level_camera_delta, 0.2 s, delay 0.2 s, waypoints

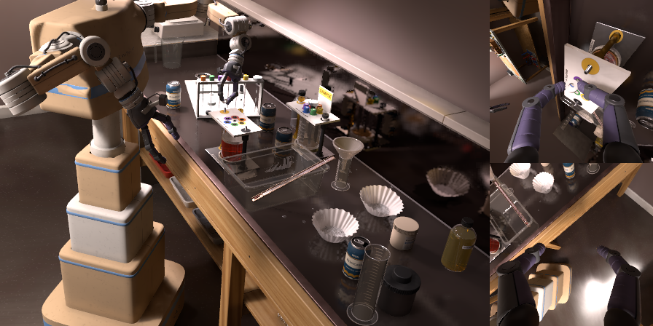R -154 689 1244, 57 82 2, -23 18 -96, 84, tips 0 -51 146, 0 50 146. L -19 830 1900, -20 74 -64, 65 59 48, 15, tips 0 17 146, 0 -15 146. Base. Camera 1059, 3 50 86, 100 -7 0

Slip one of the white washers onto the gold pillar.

R500500500500500500501t500500500i500500500 L499498499519443563486t500490496i500515494 B500500499
